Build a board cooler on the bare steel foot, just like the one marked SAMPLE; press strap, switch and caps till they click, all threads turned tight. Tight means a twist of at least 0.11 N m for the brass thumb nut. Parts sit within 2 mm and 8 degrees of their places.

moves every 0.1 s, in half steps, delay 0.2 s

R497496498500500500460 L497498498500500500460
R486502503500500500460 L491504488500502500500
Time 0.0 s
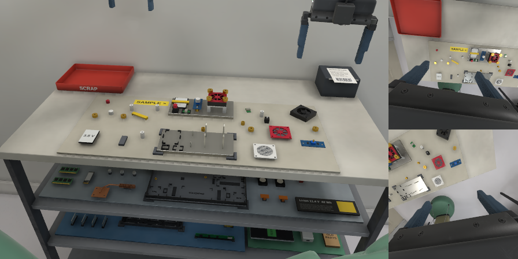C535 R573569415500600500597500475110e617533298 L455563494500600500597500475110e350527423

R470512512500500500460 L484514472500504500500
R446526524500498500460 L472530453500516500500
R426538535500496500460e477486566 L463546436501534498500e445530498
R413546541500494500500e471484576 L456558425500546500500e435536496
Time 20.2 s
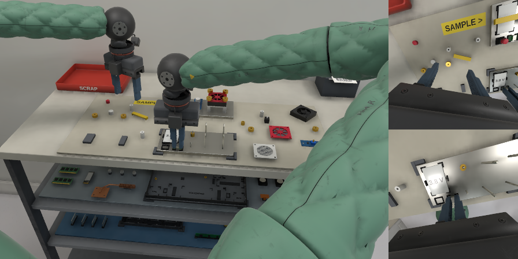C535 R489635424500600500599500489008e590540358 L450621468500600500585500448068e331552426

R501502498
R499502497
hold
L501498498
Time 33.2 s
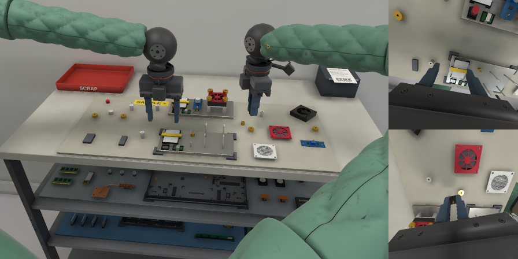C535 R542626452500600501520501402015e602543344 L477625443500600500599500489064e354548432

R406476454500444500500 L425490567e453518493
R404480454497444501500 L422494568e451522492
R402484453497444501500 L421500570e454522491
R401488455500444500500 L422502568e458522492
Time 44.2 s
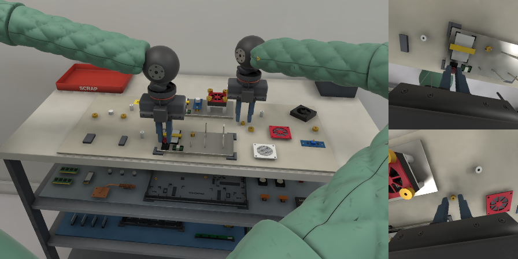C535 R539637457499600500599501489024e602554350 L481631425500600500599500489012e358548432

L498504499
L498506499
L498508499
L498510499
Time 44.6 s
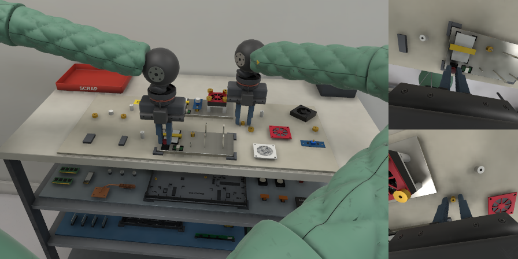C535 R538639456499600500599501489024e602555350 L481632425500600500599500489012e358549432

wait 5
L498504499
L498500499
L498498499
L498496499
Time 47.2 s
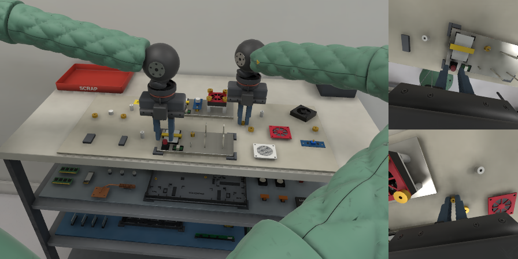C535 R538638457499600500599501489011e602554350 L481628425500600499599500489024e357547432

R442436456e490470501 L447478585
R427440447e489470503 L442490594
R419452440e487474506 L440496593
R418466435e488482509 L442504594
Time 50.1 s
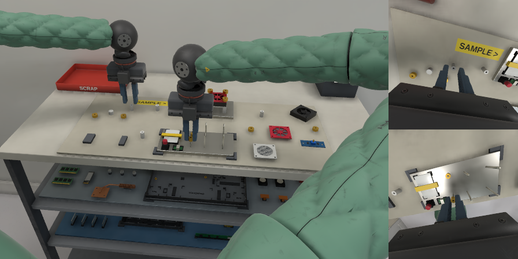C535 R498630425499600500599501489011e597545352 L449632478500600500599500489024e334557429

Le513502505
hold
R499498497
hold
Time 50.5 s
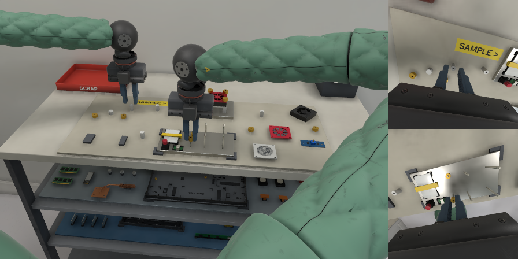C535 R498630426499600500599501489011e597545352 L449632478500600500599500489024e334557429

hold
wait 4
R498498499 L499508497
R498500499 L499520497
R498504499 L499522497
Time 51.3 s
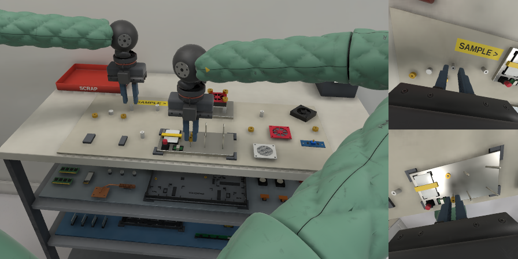C535 R498631425499600500599501489011e597545352 L449632478500600500599500489024e334556429

R498506499 L499516497
L499508497
R499500497 L498504499
R499500497
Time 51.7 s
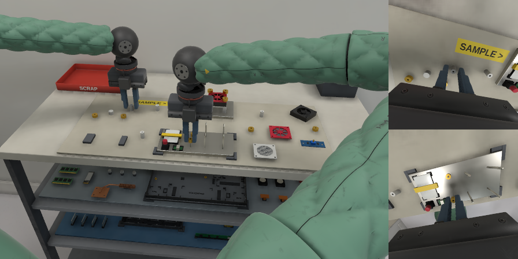C535 R498632426499600500599501489011e597545353 L449637478500600500599500489024e334559429

R501502498 L501498498
hold
hold
hold
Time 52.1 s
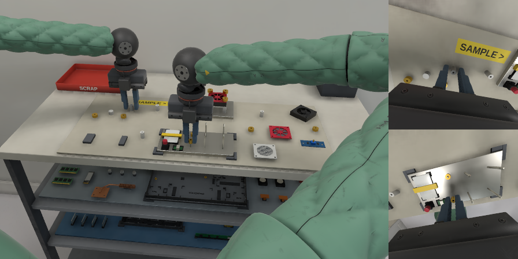C535 R498633426499600500599501489011e597545353 L450638478500600500599500489024e334559429

R499508497 L498496499500500500476
R499516497e492510514
R498514499
R498506499 L499498497
R499504497
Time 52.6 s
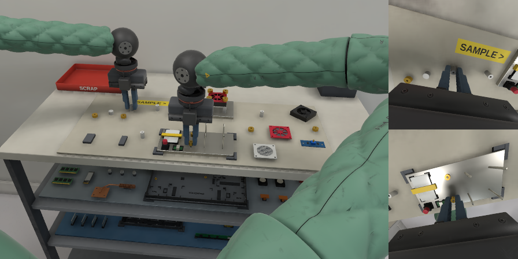C535 R498635425499600500599501489011e597546353 L449638478500600500599500489010e334559429

R499502497
hold
hold
R499498497500500500513
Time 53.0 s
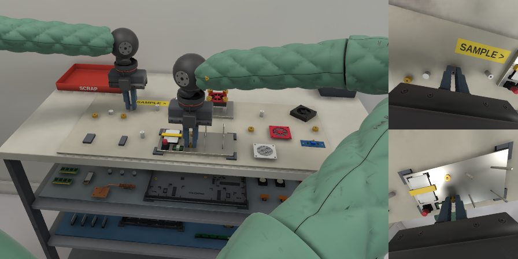C535 R498636426499600500599501489011e597546354 L449638478500600500599500489010e334559429

hold
hold
hold
R500494500 L502494497
R500474500 L510478492
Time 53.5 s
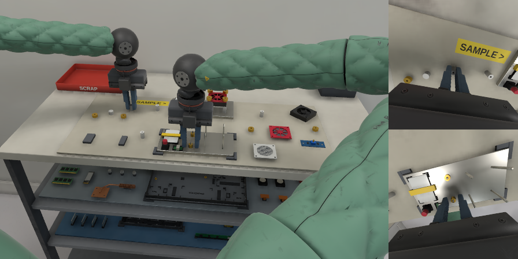C535 R498636425499600500599501489024e597546354 L449638478500600500599500489010e334559429

R504452498500502500500 L521460484
R524430498500516500500 L545448467e542478508
R550422502500532500500e517474464 L569446450e561472511
R580434503500546500500e528480449 L584450441e572476515
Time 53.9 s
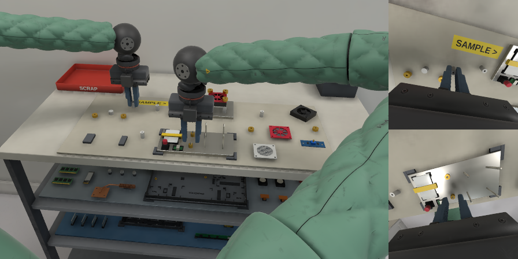C535 R499630425499600500599501488024e597545352 L453633476500600500599500489010e335558429

R599454505500554500500e536494443 L591456437e577482515
R610474507500558500500e537508445 L590464439e581488513
R616484508501560498500e535512444 L592468436e585488513
R613492506499560497500e532516449 L591470437e586490512
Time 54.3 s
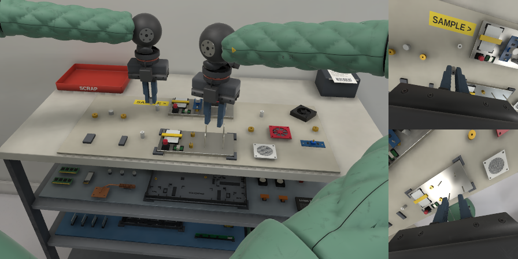C535 R516618427499600500589501455024e603540340 L470623463500600500599500489010e347550431

R613494506498560499500e529518455 L590472435e590490509
R610504507500558500500e526520460 L589478436e589494506
R612508508501560498500e522520462 L589484436e592498506
R608512506501558498500e518522469 L581494441e589504504
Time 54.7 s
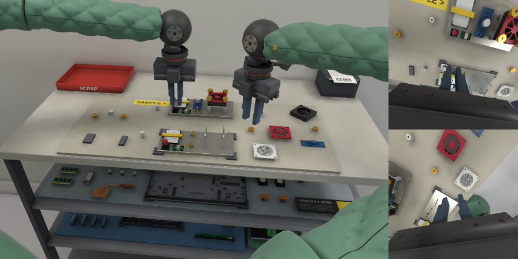C535 R541617429499600500561500421024e612542327 L490618450500600500599500489010e364546432

R610516507501560498500e518524474 L571502447e581510501
R610524507501560498500e515524479 L549512464e559516502
R603530507498556499500e513524487 L526518480
R590536505498548499500e510528494 L507516492
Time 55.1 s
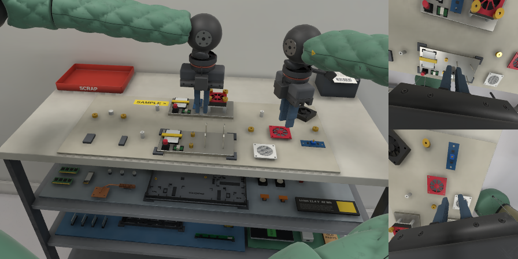C535 R565621430499600500521501402024e617546317 L507617439500600500599500489010e380544432

R576542505501538498500e507526500 L499512497
R547538503501522498500 L497508498
R523530500 L497502498
R505514499
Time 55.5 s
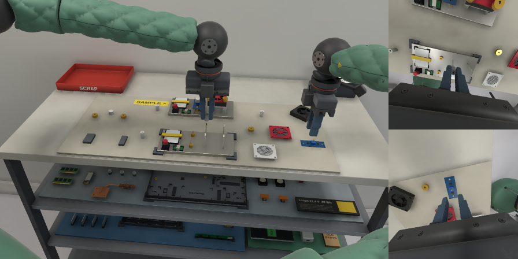C535 R584630432499600500489500401024e620551312 L509621437500600500599500489010e384545433

L498498499
L498498499
hold
hold
hold
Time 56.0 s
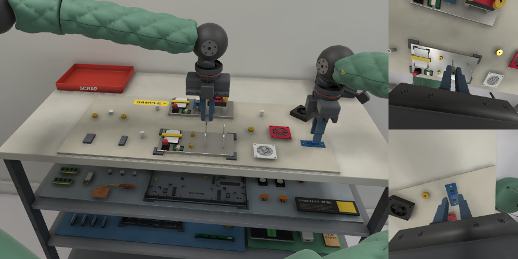C535 R586633432500600500488500401024e620553312 L509622437500600500599500489010e384546433

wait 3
R497494498 L497496498
hold
L496496500
hold
hold
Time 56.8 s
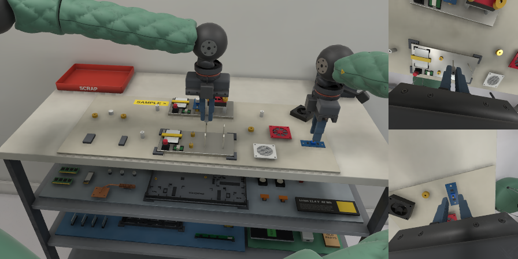C535 R585633432500600500488500401024e620553312 L509622437500600500599500489010e384546433

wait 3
R496508500 L499498497
R496520500 L498500496
R497524498 L499504497
R498518499500502500500 L498506499
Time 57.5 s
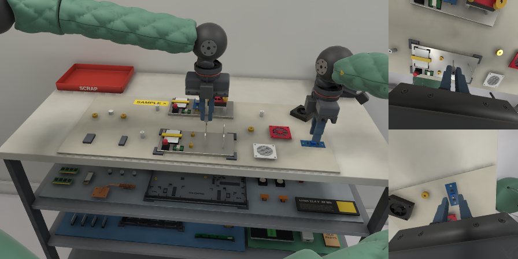C535 R585634432500600500488500401024e620553312 L509622437500600500599500489010e384546433

R498512499 L499504497
R497504498 L497502498
L497502498
L497502498
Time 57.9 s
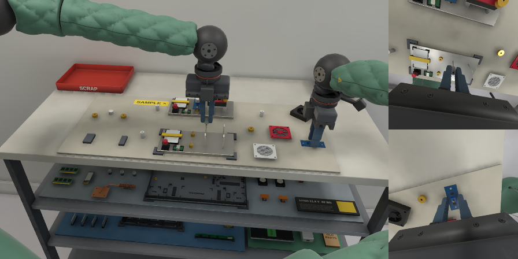C535 R585639432500600500487500401024e620555313 L509623437500600500599500489010e384547433

R498496499
hold
hold
R498496499501500498476 L498506499
L498518499
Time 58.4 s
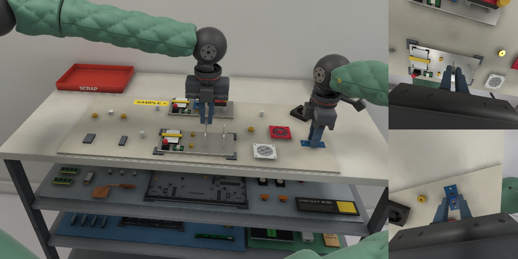C535 R585639432500600500487500401024e620555313 L509624437500600500599500489010e384547433

L498528499
L498532499
L497536498
L498534496e516524505
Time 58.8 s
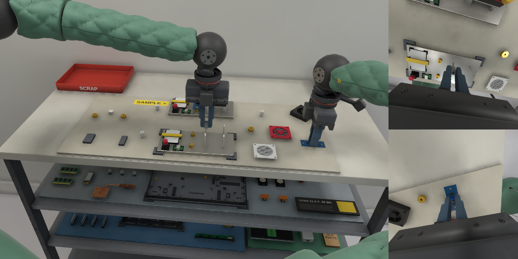C535 R585639432500600500487500401011e620555313 L509628437500600500599500489010e384549434

L498522496
L498510499
hold
hold
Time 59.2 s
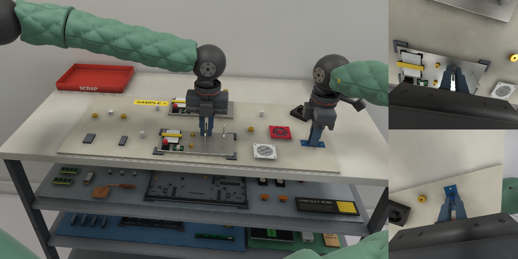C535 R585639432500600500487500401011e620555313 L509635437500600500599500489010e385552434

hold
hold
L498500499500500500514
hold
hold
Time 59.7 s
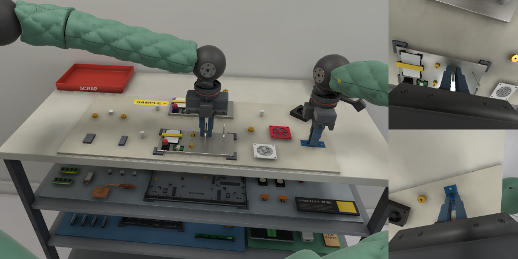C535 R585639432500600500487500401011e620555313 L509635437500600500599500489010e385553435

hold
R497494498 L497492498
R488478497500498500500 L497472498
R476462497500492500500e492484514 L497450498
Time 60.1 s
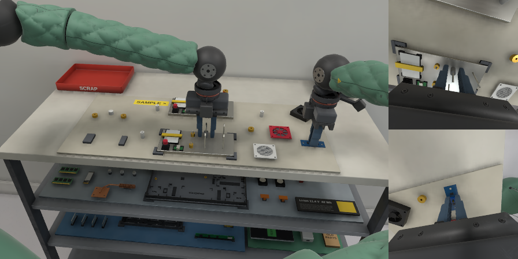C535 R585639432500600500487500401011e620555313 L509636437500600500599500489024e385553435

R448450497500474500500 L497434498
R419446499500456500500 L491432499
R402450500500446500500 L464436502e475476495
R396456499499444502500 L432450504e445478495
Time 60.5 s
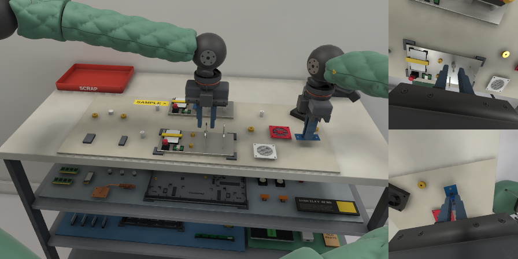C535 R578632432500600500500500400011e620552313 L509626437500600500599500489024e384549434

R394462498499444502500 L405462507e421488495
R396468499500444500500 L392474506e408498494
R394472498500442500500 L385482506e400504492
R394474498500444500500 L385486506e402508488
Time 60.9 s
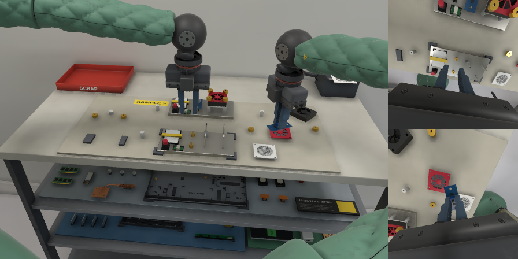C535 R556623432500600500540500408011e616547320 L494616438500600500599500489024e371543432

R394480498500444500500 L388492505e400512485
R393484497499444502500 L388496505e402514481
R389488499499444502500 L385502506e399518477
R389494499500442500500 L385506506e401522474
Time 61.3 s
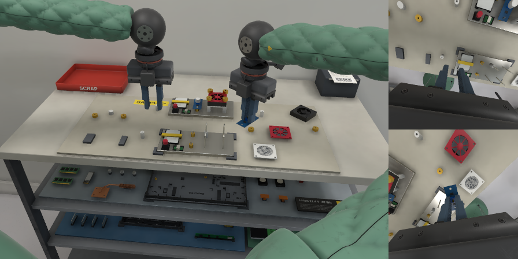C535 R534619432500600500574500433011e610543330 L470614440500600500599500489024e347543429

R392504498500442500500 L395514505e413526474
R397516497500446500500 L411520505e430526477
R415530498500456500500 L441524502
R434542498500466500500 L467522501
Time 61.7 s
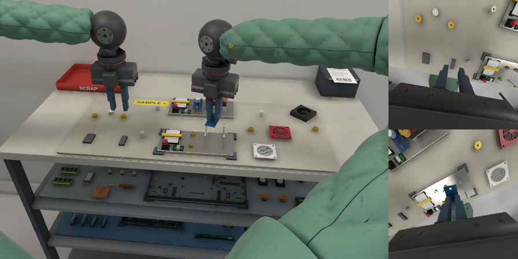C535 R511619432500600500595500469011e601540344 L447617441501600500599499489024e325546422

R464540497501482503500e478522538 L488512500
R486532496501494503500 L499502497
R498520496
R499512497
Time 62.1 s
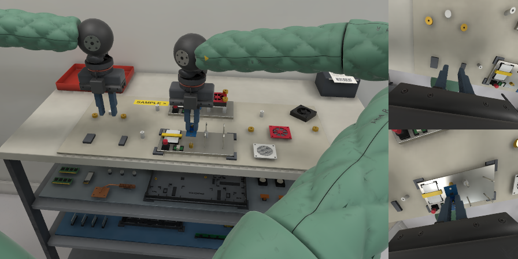C535 R499627432500600500599500490011e595543354 L440621442500600500599500489024e317549420

R500506500
R501504498
hold
R501498498
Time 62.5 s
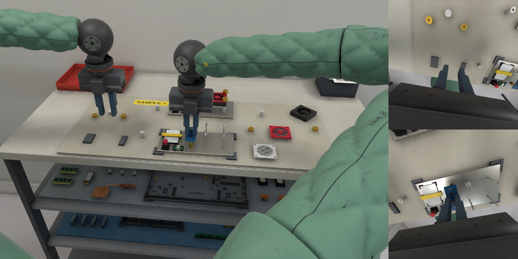C535 R498631432499600500599501490011e594544355 L440621442500600500599500489024e317549419

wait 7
R502498497 L502498497
hold
hold
hold
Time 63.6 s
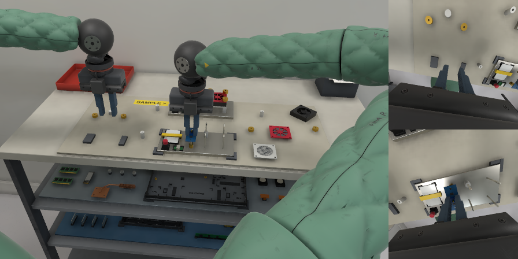C535 R499631432499600500599501490011e595545355 L441621442500600500599500489024e317549420

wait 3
R501502498
R501506498
R499508497
R498506499
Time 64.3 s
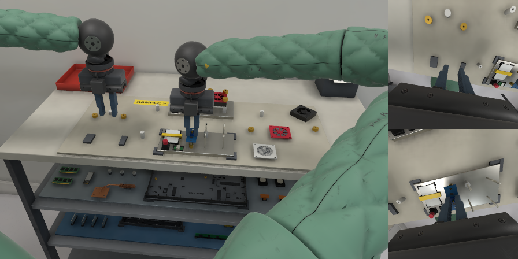C535 R499632432499600500599501490011e595545355 L441621442500600500599500489024e317549420

R498504499
R501504498
R499504497
R499504497
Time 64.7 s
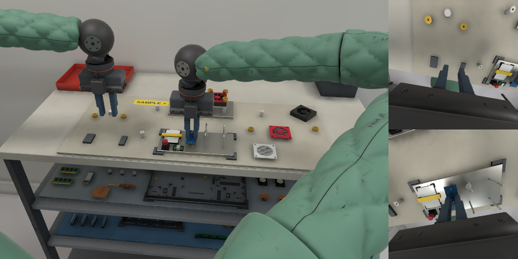C535 R499633432499600500599500490011e595546355 L441621442500600500599500489024e317549420

hold
R501500498
hold
hold
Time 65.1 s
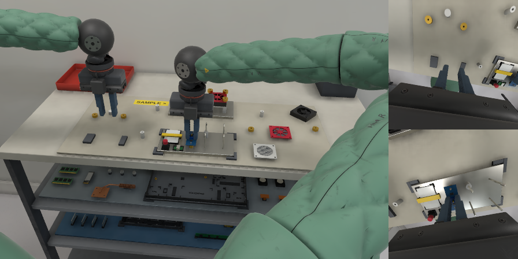C535 R499634432500600500599500490011e595546356 L441621442500600500599500489024e317549420

R501500498500500500513
hold
hold
hold
R499486497
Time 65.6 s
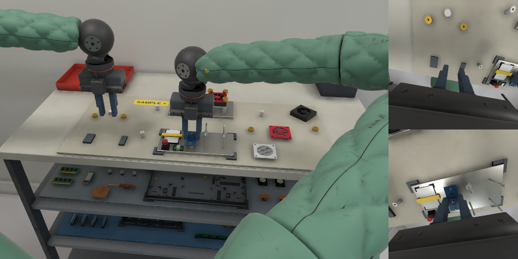C535 R499634432499600500599501490024e595547356 L441621442500600500599500489024e317549420

R499468497
R507450504e498482496 L508492498
R522438513e498478492 L524482495
R545438527 L551488493
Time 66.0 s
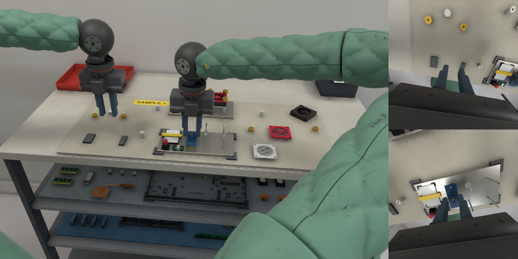C535 R499630432499600500599501490024e595545355 L441621442500600500599500489024e317549420

R567454540 L578508490
R583474552 L589532490e597510541
R588488555 L580550491
R588496555 L553552492
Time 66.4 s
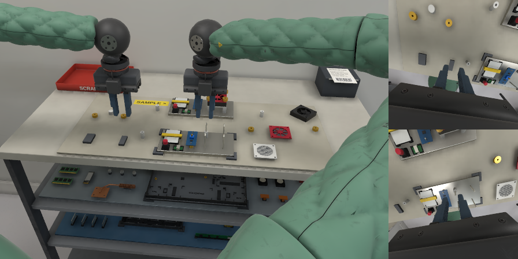C535 R510619439499600500599501490024e597542350 L453621441500600500599500489024e327548424

R582502553e503520507 L525540494
R582506553e498518511 L508524495
R582510553 L499508497
R584520554501500498500
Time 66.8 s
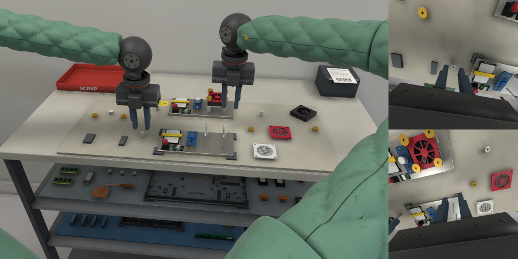C535 R528620451499600499599501490024e600545348 L463631440500600500599500489024e339551429

R584524554
R575530547
R564534541e489526526
R544534528e489526526
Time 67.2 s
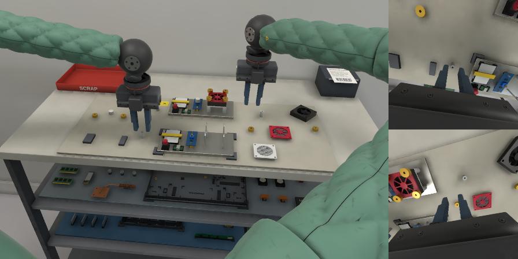C535 R547625462499600499599501490024e601550349 L464632439500600500599500489024e340552429

R521526515e490526524
R509518505e490520520
R502508501 L498498499
R498498499
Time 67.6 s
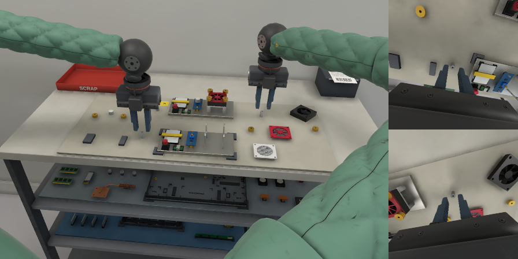C535 R555632468499600499599501490024e601554351 L463632440500600500599500489024e340552429

hold
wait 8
R496496500 L497498498
L496498500
hold
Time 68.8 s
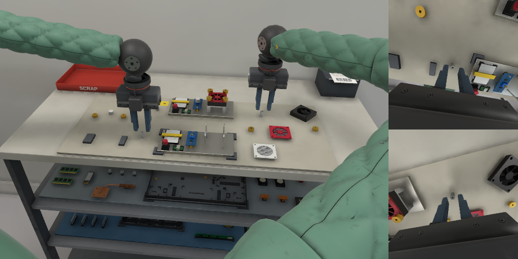C535 R555633468500600500599500490024e601554351 L463632440500600500599500489024e340552429

hold
hold
R497508498 L497508498
R497518498 L496520500
R498520499 L496522500
